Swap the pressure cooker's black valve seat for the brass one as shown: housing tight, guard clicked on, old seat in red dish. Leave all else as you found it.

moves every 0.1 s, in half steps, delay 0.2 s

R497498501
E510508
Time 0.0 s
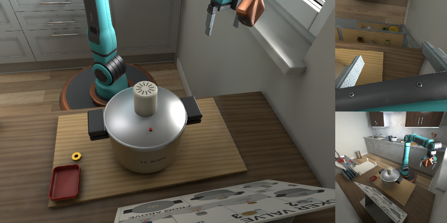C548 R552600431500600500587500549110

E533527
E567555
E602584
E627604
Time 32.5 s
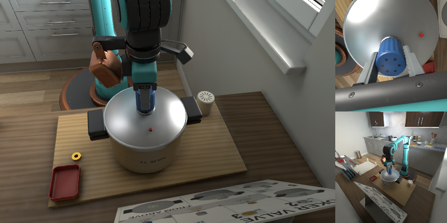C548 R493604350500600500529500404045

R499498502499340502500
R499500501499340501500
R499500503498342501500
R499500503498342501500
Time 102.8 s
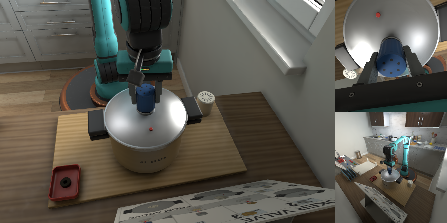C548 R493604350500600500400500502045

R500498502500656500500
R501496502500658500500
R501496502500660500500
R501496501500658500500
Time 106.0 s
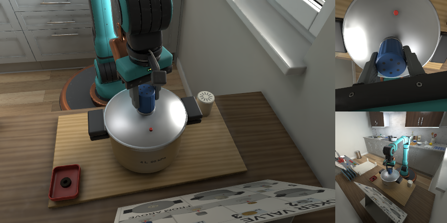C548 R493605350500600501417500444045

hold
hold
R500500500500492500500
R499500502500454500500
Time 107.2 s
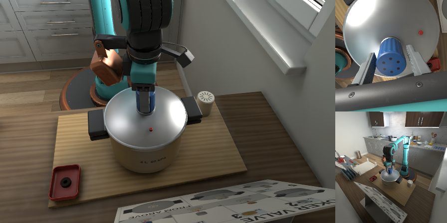C548 R493604350500600500519500402057

R499496502498340499500
R499496502498340499500
R500498503500340500500
R499498503500342500500
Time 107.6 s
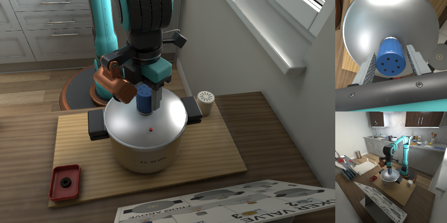C548 R493604350500600500590500457057

R499498503500342500500
R500498502498342498500
R500498502498342498500
R499498502498342499500
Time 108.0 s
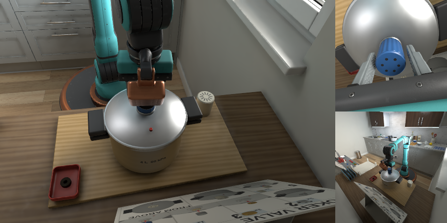C548 R493604350500600500592500538057

R499498502500342500500
R499498502500342500500
R500498503500340500500
R499496503500340500500
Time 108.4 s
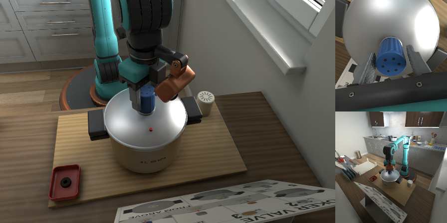C548 R493604350500600500534500594057

R500496502500340500500
R500496502500342500500
R500498502500342500500
R499498502500342500500
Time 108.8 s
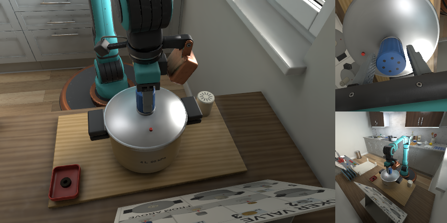C548 R493604350500600500462500593057

R499498502500342500500
R500498503500342500500
R499498503500348500500
R499498503500386500500
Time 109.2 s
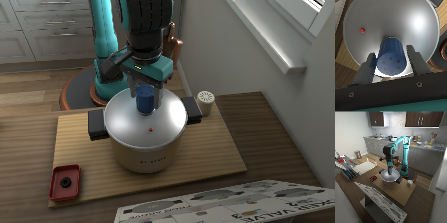C548 R493604350500600500403500525057

hold
R500498502
R500498502500492500460
R500496502500498500460
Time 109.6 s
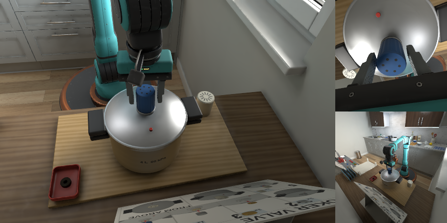C548 R493604350500600500401500486057

R500496502500500500460
R502496502498500500490
R500498502498500500490
R500500502500500500490
R500502502500508500500
R500502502500544500500
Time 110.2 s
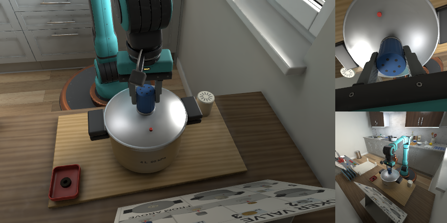C548 R493604350500600500401500485045

R502502502500588500500
R502502502500626500500
R500502502500646500500
R500502502500652500500
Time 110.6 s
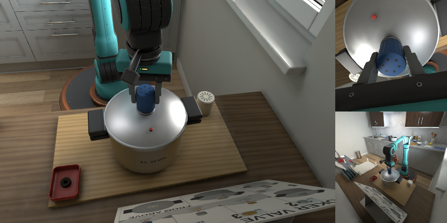C548 R493604350500600500402500518045

R501502502500654500500
R501502502500654500500
R501502501500656500500
R501502503500656500500
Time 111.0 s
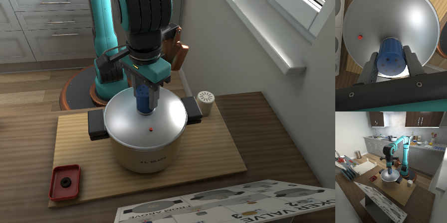C548 R493604350500600500444500583045

R501502503500656500500
R502502502500654500500
R502502502500654500500
R500502502500656500500
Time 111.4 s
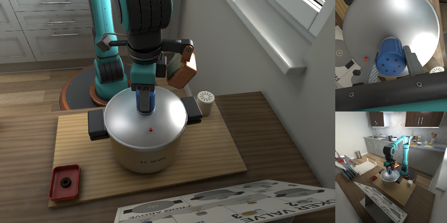C548 R493604350500600500522500598045

R501502502502656499500
R501502502502656499500
R501500501501656499500
R502500501501656498500
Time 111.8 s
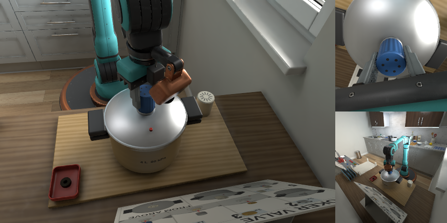C548 R493605351500600500590500543045

R501500503501648498500
R502500502500610498500
R502500502500568498500
hold
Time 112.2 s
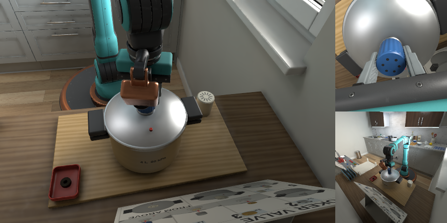C548 R493605351500600500598500480046

hold
hold
hold
R501500502500504500521
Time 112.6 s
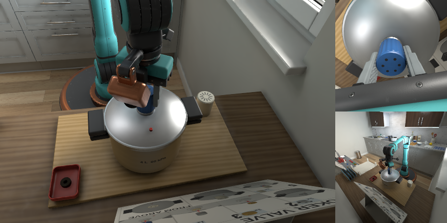C548 R493605350500600500595500468045

hold
hold
hold
R499494503
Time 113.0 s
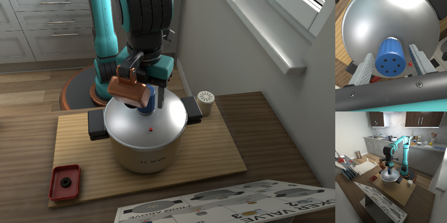C548 R493605350500600500594500467066

R499480503
R501460504
R508430510497496499500
R519406519493490498500
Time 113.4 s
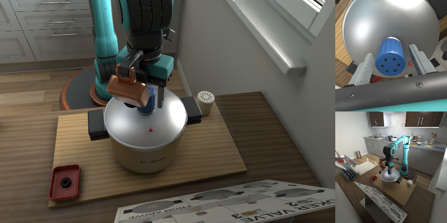C548 R493602351500600500594500466066

R539396537484480497500
R558400552477472495519
R570414562471464494500
R575432563469462494500
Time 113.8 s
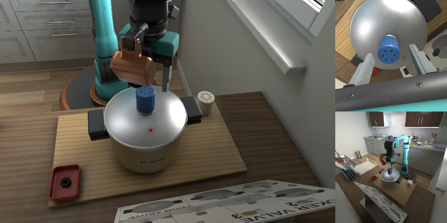C548 R499588355502600493597496476077

R573452562470460492500
R571472561468460493500
R569494559469460493500
R565512557470460493500
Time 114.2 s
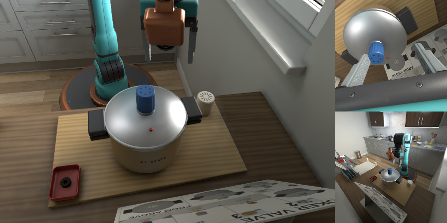C548 R509581363507598479600491495085

R562534552470460494500
R559554548468458492500
R557576547469458492500
R553594544469458492500
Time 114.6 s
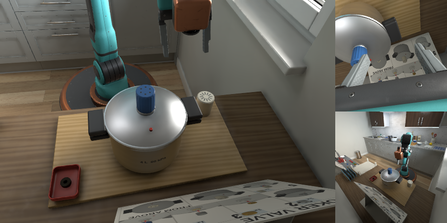C548 R520586372517592465597490521085

R551608543469460492500
R550618543469460492500
R548622542469460493500
R550624541468460493500
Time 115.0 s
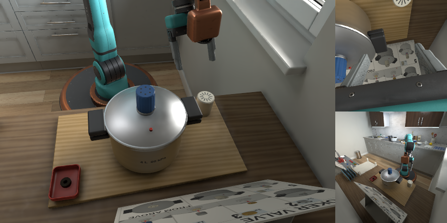C548 R527600378527586456591491540085

R547624540471460492500
R544618540472462493500
R537598534476468494500
R527574527481476496500
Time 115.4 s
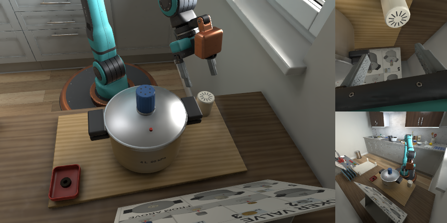C548 R536621384542576450579497561085

R516544518
R508522509
hold
hold
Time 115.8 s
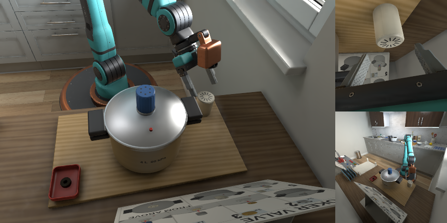C548 R538628387547572449574500567085

hold
hold
R501512499
R505528494
R511550488
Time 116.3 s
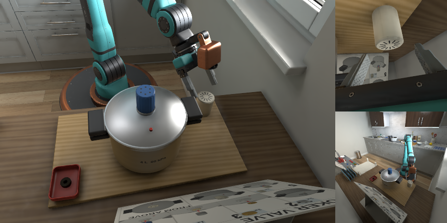C548 R538629387547572449574500568085

R515566484
R515570484
R515568484
R511552488
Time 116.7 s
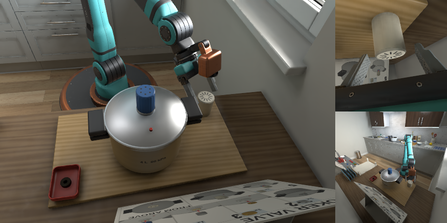C548 R541639384547572449574500568085

R507536493
hold
R499506499
hold
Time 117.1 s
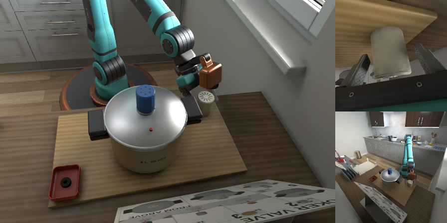C548 R542645383547572449574500568085

R499500501500498500460
R499498501500498500460
R499498501500500500460
R499498501500500500460
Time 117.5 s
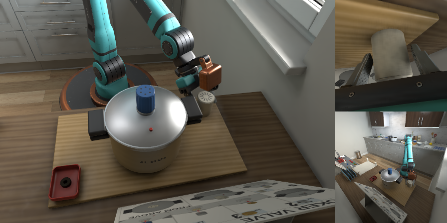C548 R542645383547572449573500568056

R499498501500500500490
R499498501500500500490
R499498501500500500490
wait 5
R500480500
R500458500
R500422500500504500500
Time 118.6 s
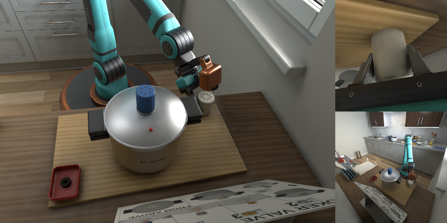C548 R542645383547572449573500568056

R497394500500506500500
R491372498499510499500
R484360491499512499500
R475358483498514499500
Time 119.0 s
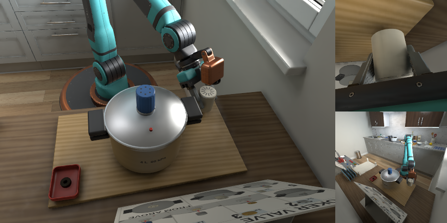C548 R542634383546572448575500567056

R467364480500516500500
R467390478500514500500
R470416479
R480450487
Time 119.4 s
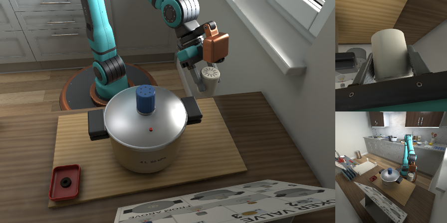C548 R538612380542572445580500560056

R488472493
hold
hold
hold
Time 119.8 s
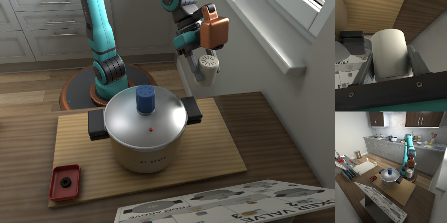C548 R536606378541572444581500559056

R499498502
R497496500500502500500
R487488493
R473476483500506500500
R450456467500508500500
R431438451500512500500
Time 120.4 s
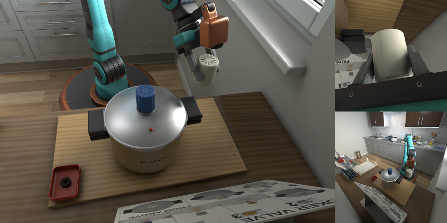C548 R535605377540572444581500558056

R416422439500516500500
R406416432498518499500
R399414428497518501500
R395418427497518501500
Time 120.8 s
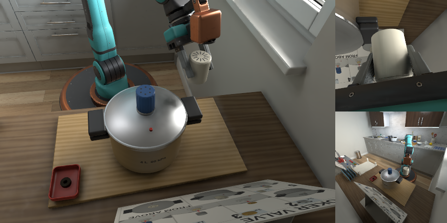C548 R523595369536572441585499552056

R390426422499518502500
R389440420499520502500
R393468424500520500500
R404498433500518500500
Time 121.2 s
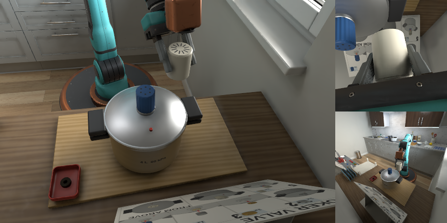C548 R510584359532572438589500545056

R430526450
R456538470497508501500
R479532487
R491518496
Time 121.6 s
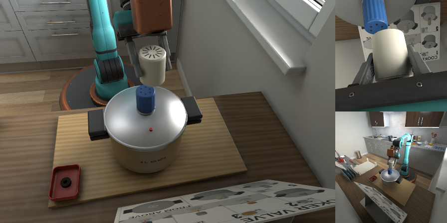C548 R496584348526572436593499538056

hold
hold
hold
hold
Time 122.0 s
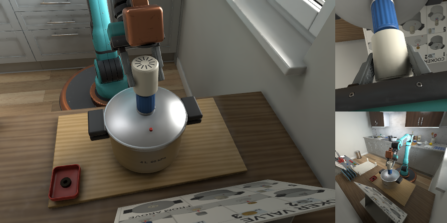C548 R494588347525571435593500536056

R499506502
R499516502
R499528502
R499536502
R499548502
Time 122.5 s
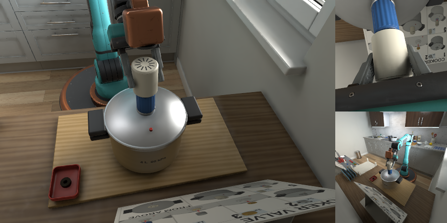C548 R494589347525571435593500536056

R499560502
R499568502
R499566502
R499556504502500501500
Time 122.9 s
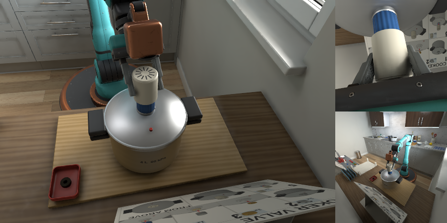C548 R494597347525571435593500536056

R499546504
R499536502
R499530502500500500500
R500530500
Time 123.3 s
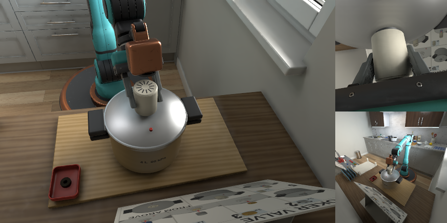C548 R494605347525572435593500536056

hold
hold
hold
R500518500
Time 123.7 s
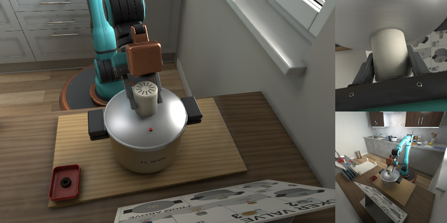C548 R494606347525571435593500536056

R500510500
R500500500
R499492502
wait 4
R499492502502500501535
hold
hold
hold
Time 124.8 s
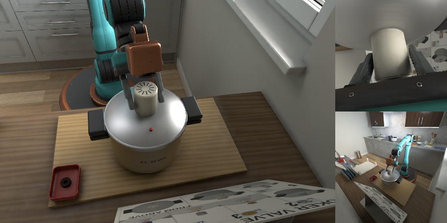C548 R494605347525571435593500536086

R497490507
R493478519
R485456539
R476434561
